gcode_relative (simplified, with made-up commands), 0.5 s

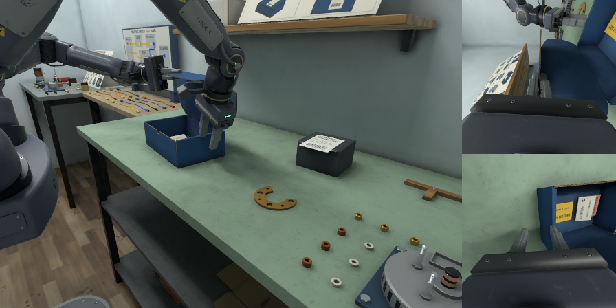R 529 -149 81, 0 35 -94, 0 94 35, 46. L 567 88 226, 37 -93 4, 10 0 -100, 5. Base. Camera 171 -731 315, 55 74 -38, 80 -60 0

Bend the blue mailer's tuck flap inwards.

T1 G91 G1 X0.0 Y0.0 Z0.0 A0.0 B0.0 C0.0 S45.1
T2 G91 G1 X-8.3 Y26.5 Z19.1 A0.2 B23.5 C-0.2 S46.0
